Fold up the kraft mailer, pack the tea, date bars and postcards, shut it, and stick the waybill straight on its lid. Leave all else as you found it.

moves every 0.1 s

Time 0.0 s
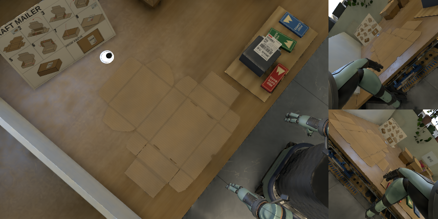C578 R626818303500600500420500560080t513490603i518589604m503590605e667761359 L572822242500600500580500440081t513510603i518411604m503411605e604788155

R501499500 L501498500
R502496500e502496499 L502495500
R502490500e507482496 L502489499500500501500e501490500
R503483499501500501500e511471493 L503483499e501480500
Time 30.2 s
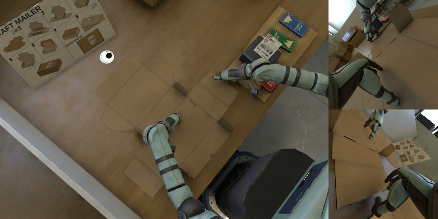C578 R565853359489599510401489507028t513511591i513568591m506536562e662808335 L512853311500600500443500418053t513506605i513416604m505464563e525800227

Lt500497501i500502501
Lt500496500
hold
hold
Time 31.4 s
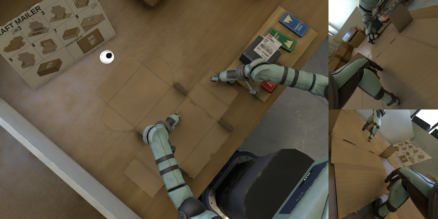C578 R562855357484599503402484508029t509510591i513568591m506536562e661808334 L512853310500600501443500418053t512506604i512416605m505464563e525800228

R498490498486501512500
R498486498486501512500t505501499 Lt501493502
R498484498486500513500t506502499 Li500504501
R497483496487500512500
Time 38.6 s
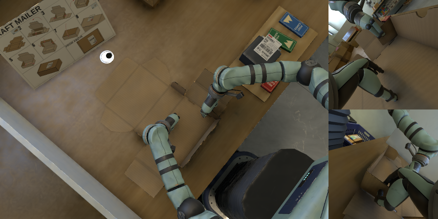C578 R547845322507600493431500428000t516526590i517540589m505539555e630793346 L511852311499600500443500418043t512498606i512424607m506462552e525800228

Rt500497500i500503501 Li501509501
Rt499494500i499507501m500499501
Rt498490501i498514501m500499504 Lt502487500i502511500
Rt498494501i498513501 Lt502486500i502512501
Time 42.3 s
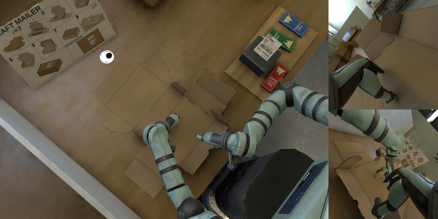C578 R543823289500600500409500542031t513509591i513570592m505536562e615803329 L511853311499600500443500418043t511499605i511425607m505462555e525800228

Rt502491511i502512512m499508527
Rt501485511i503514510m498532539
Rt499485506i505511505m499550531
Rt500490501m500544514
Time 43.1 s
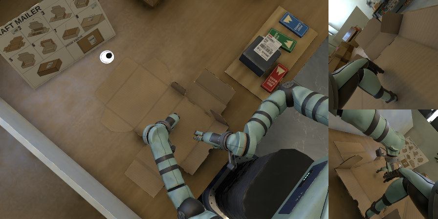C578 R543823289500600500409500542080t513489603i518588605m504588605e615803329 L511853311499600500443500418043t511499605i511425607m505462555e525800228

R503502495503501503500t500502501i500499500m500499500
R508508487507502509500
R511512482510502513500i500499500m500499500
R510512481511503514500t500510503i500496501m500497501
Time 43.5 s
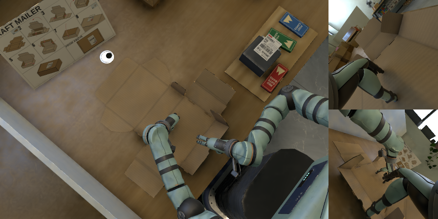C578 R546827284488599509411485544080t513491604i518584606m504588605e617806326 L511853311499600500443500418043t511499605i511424607m505462555e525800228

R509512483510503514500t500502500i500502499m500497500
R508512485509502513500t500504500i500501499m500495500
R506512486508502511500t500503500m500496500
R504512488506502509500i500502499m500495500e499504491
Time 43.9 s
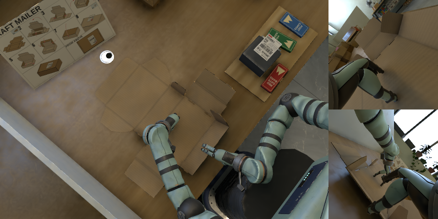C578 R549832278469592524419462544072t513497605i517580607m504583605e620811321 L511853311499600500443500418043t511499605i511424607m505462555e525800228

R503511491505501507500t500504500i500497499m500495500
R501510493504501505500m500495500
R499511495502501503500t500503500i500504499m500495500
R497511498t500503500i500511498m500496500
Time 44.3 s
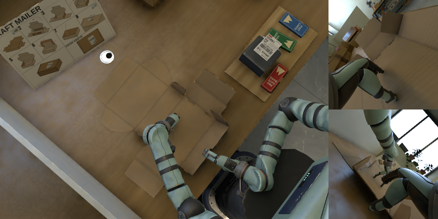C578 R549837275462588530423452543064t513501605i517578606m504577605e619812318 L511853311499600500443500418043t511499605i511424607m505462555e525800228

R494511500t500504500m500495500
R492511502
R490511504t500503500m500495500
R489510505t500503500
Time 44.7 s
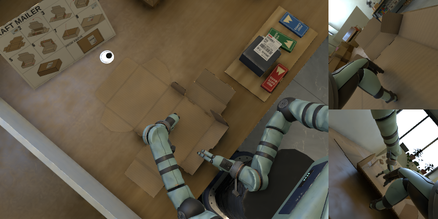C578 R546843276462587530423452543062t513505605i517587605m504572605e617812318 L511853311499600500443500418043t511499605i511424607m505462555e525800228

R488509506t500503500m500495500e490492504
R488508507t500503500
R489506507t500508500m500495500
R491503506t500506500i500493502m500498500
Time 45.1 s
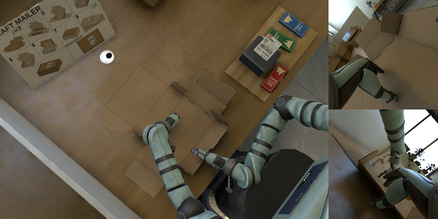C578 R540847278462588530423452543055t513509605i517587605m504567605e614809319 L511853311499600500443500418043t511499605i511424607m505462555e525800228

R492500506499500499500t501514499i500486503m500495499
R493499506497500496500t500501500i500495500m500496500
R493497506495500493500t499502500i500495499m500495500
R493495506493500491500t499502500i500495498m500496500e493490509
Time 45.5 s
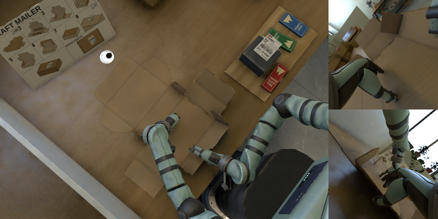C578 R537847281467591526421459544042t513515605i517578606m504562605e612807321 L511853311499600500443500418043t511499605i511424607m505462555e525800228

R492495506491500490500t500498500i500492499m500495500
R492495506490500488500t500498500i500490500m500496500
R493495506491500488500i500488500m500495500
R494497505492500490500i500488500
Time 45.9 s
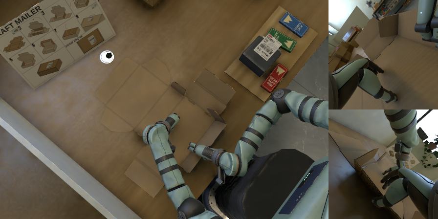C578 R535845283481597515416477548037t513513605i517568605m504557605e609803324 L511853311499600500443500418043t511499605i511424607m505462555e525800228

R494498505493500492500i500488500m500495500
R494498505494500493500t500504500i500494500m500499500e493491505
R495499505495500493500t501514498i500496499m500497499
R495499504496500494500t502526494i500491496m500495497
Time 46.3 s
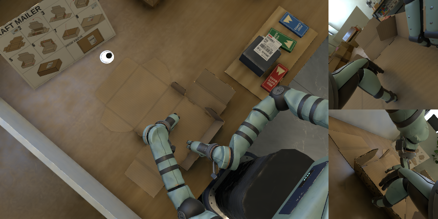C578 R533845284495600504414494550027t513514605i517555605m504553605e607800325 L511853311499600500443500418043t511499605i511424607m505462555e525800228

R495499504496500495500t501524494i500491496m500494497
R496499503496500495500t502525491i500488495m500494497
R497499503497500496500t502521491m500496498
Rt503523490i500490497m500491498
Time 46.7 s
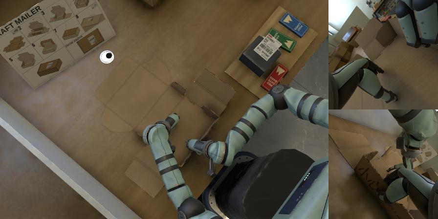C578 R532845285502600498413503550000t513532601i517544600m504545601e606798326 L511853311499600500443500418043t511499605i511424607m505462555e525800228

Ri499490497m500491499
Rt503521491i499488496
Rt503523488i499487494m500492497
R499500500500500500500t503525487i500486494m501491497
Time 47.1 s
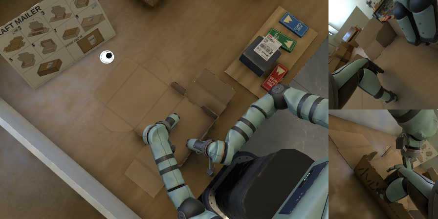C578 R532845285502600498413503550000t513532602i517542602m503541602e605798326 L511853311499600500443500418043t511499605i511424607m505462555e525800228

Rt504527486
hold
hold
hold
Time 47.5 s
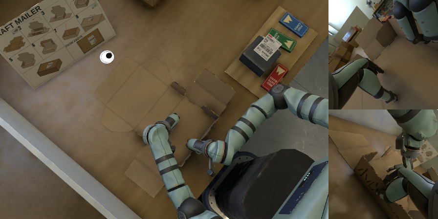C578 R532844285502600498413503550000t513531603i518541602m502539603e605798326 L511853311499600500443500418043t511499605i511424607m505462555e525800228

R498503501498500497500
R497505502497500495500 L500505497
R498505502498500497500 L497496497500498499500
L494484498500497499500
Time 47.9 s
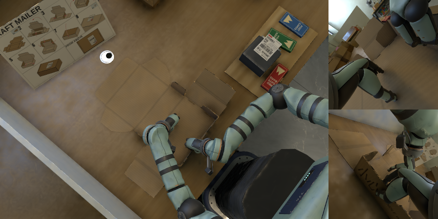C578 R531845286506600495414508550000t513530603i518540602m502539603e605797326 L511852310499600500443500418042t511498605i511424607m505462555e525800227

L493472497500498500500t501507499i501493498m500500505
L494469493t501505499m500501508
L496472493501500501500t500501500i500494499m500501506
Rt502530484m502493496 L497477494502501502500t500490501i500504501m500500501
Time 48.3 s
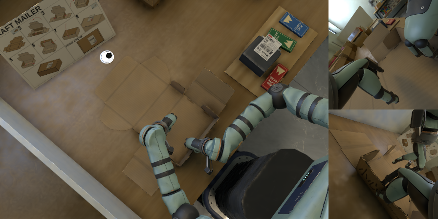C578 R531845286506600495413508549000t514530603i518540602m502539603e605797326 L508840308499600501445500416047t513502605i513421607m505463562e521798223

L496482494t500498497i500498498m500500501
L496485494501501501500t500499494i500499498
L496487494501501502500t500502494i500497496
L496489493501501502500t500498493i500502493
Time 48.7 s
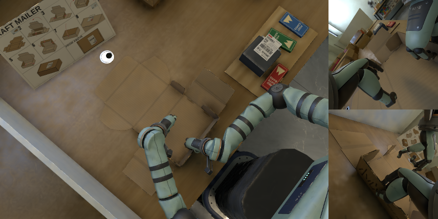C578 R531845286506600495413508550000t514530603i518540602m503539603e605797326 L506834306496600503444500417042t513497601i513421605m505464562e518797219

L494492491502502502500i500503494
L492494490502502502500t500497495i500504494
L484497489502501503500t500498498i500504496
L476498488503502504500t500493499i500506500m500500499
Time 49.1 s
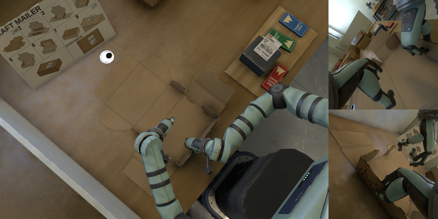C578 R531845286506600495414508550000t514530603i518540602m503539603e605797326 L503831302492600506442500418037t513494595i513426598m505463562e516797215

L469499487503503505500t500499498i500501498m499500500
L465499488503503505500t500497499i500502499
L469499490503502504500t500491500i501511498m500500498
L478499493502501503500t500501499i500500497m501500500
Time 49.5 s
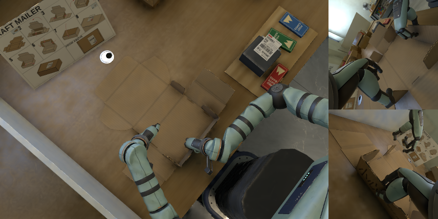C578 R531845286506600495414508550000t514530603i518540602m503539603e605797326 L487831296486598512439500421029t513489594i513432596m505463562e513794212

L488499496501501502500t500500499i500499499
L495499498t501494499i501505499m500500499
L499499499500500501500t500501499i500498500m500500501
Lt500496498i500505498m500500499
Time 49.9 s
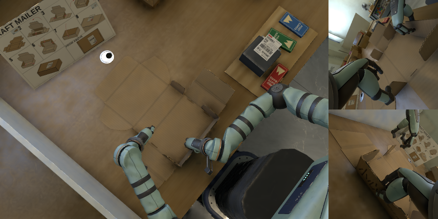C578 R531845286506600495414508550000t514530603i518540602m503539603e605797326 L483831295484598513438500421024t513486593i514435595m505463561e513793212

Lt499506498i499495497m500500501
L500499500
Lt500505500
hold
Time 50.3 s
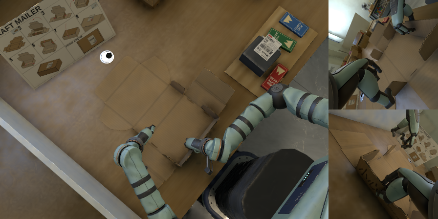C578 R531845286506600495414508550000t514530603i518540602m503539603e605797326 L483831295484598513438500421031t512490591i513431592m505464562e513793212

Rt501527486i499489494m501492495 L500501501t500499500
L497508504501500501500t500496499i500504499m500500499
Rt501526488i499490495m501492496 L494516506t500498499i500502500m500500501
Rt501525488i500491495m500493496 L493519507501501501500t501494499i501507499m500500499
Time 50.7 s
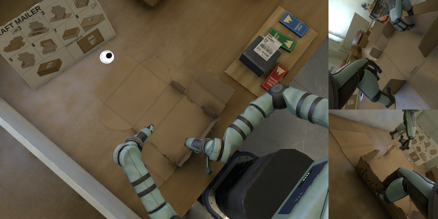C578 R531845286506600495414508550000t513530603i516540602m504540603e605797326 L482834296483598514438500421028t513489591i513432591m505463562e514793215

R501504500 L493518508501501502500t500499500i500500501m500500501
L494515507501500502500t500497500i500502500m500500499
Rm500495497 L496511505t500501500i500499500m500500501
L497505501
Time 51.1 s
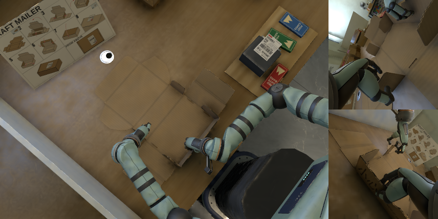C578 R531845286506600495414508550000t515529603i522540602m504539603e605797326 L479842299482597515437500422024t513486590i513435591m505464562e515793220

hold
hold
L501499500t500498500i500502500
Lt500497499i500504499m500500499
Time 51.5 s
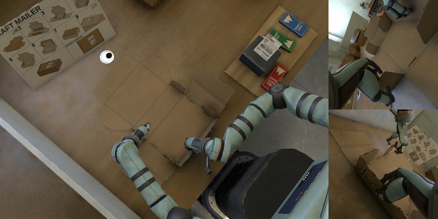C578 R531845286506600495414508550000t515529603i521541602m504539603e605797326 L479843300481597515437500422024t513486590i513435591m505464563e515793221

Lt500498500i500502500
Lt500496499i500504499
Rt500525489i495489494m500495498 Lt501492499i501508498m500500497
Lt500500501i500500501m500500501
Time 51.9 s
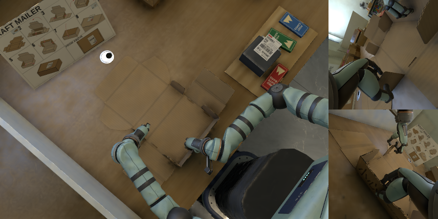C578 R531845286506600495414508550000t514529603i519540602m504539603e605797326 L479843300481597515437500422015t513480589i514442590m505463561e515793221

Rt500526487 Lt501496500i501504500m500500499
Ri499492496 Lt500503501i499497502m500500502
Lt501500500i500500501
Lt501500500i500501500m500500501
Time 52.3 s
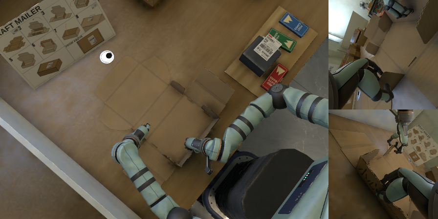C578 R531845286506600495414508550000t514529603i521541602m505539604e605797326 L479843300481597515438500422016t514481590i514441592m505464562e515793221

Rt501525489i496489494 Lt500498500i500503500
Li500503499
Rt501526488 Lt500493498i501507497m500500498
Ri499491495m500494496 Lt500499500i500502500m499500500
